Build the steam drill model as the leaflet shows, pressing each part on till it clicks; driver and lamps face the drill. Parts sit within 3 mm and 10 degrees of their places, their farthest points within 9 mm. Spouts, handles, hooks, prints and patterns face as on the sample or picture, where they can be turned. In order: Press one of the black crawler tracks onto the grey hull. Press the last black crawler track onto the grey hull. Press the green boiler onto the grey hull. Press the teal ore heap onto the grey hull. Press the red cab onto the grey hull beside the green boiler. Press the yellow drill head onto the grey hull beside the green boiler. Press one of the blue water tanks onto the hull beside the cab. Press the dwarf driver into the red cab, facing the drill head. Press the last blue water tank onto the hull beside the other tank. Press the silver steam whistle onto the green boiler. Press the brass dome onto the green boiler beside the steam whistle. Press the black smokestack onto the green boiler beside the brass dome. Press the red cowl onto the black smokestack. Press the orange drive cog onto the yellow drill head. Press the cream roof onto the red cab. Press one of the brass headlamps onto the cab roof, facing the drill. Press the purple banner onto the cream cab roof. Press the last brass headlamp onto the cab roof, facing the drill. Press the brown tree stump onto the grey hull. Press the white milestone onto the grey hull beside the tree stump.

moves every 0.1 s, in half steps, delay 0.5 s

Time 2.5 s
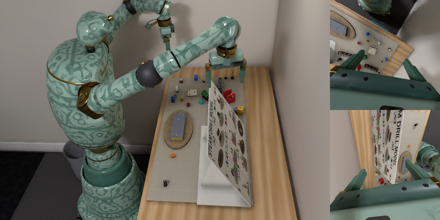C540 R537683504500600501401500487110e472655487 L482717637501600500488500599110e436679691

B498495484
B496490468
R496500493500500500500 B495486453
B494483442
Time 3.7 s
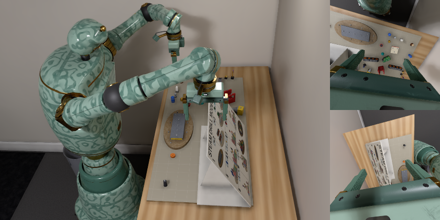C540 R512683455500600500401500514110e447655458 L493717597501600500514500599110e461679665

R501498504
hold
hold
hold
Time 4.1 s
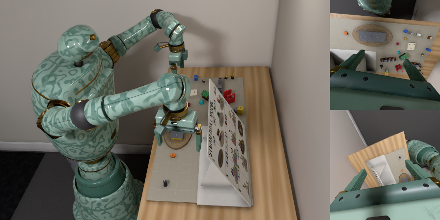C540 R491684428500600500404500529110e425655441 L495717572501600500529500596110e475679642

hold
hold
hold
R492518506 L503504500500512500500
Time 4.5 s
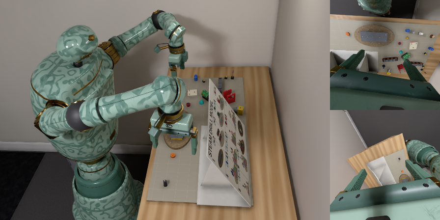C540 R489683427500600500405500530110e422655439 L495717571501600500531500595110e476679639

R485538513 L507510502500526500500
R477558519 L511518504500540500500
R471574527 L515522505500552500500
R468584533 L517524504500558500500
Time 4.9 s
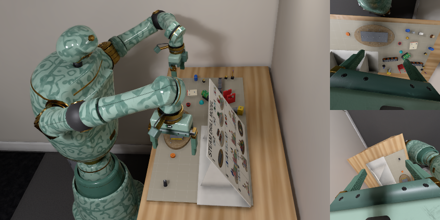C540 R489683427500600500405500530110e422655439 L495717571501600500531500595110e476679639

R466588534 L517524504500560500500
R466590534 L516526507500560500500
R465590533 L516526507500560500500
R463590534 L518526506499560498500
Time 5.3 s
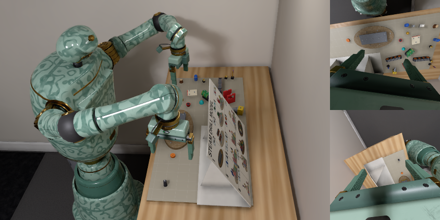C540 R485693430500600499405500530110e417658431 L497720571501600500551500586110e477681639

R465590533 L517526504499560498500e505542496
R469582532 L516526507500560500500e505544493
R471574527 L518526506500562500500
R478556521 L518524506500562500500
